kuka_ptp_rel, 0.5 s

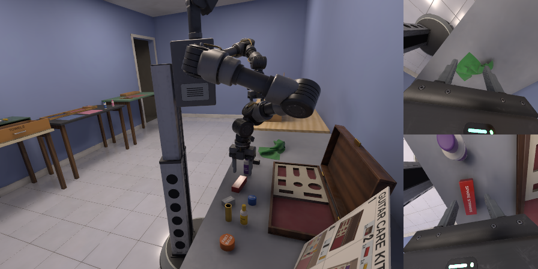R joints 71 22 -129 135 -67 -44 -48, 240 -211 73, -1 0 -100, 92 -38 -1, 60. L joints 109 41 -125 132 -64 -4 101, 400 281 252, 1 0 -100, 97 26 0, 59. Torso joints 894. Base. Camera 125 -1067 546, -7 95 -32, 100 5 -6

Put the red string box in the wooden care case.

R: PTP_REL {A1 -2.68, A2 1.84, A3 -0.67, A4 -0.83, A5 1.27, A6 -3.19, A7 0.51}
L: PTP_REL {A1 0.06, A2 -0.13, A3 0.05, A4 0.07, A5 -0.04, A6 0.06, A7 0.20}
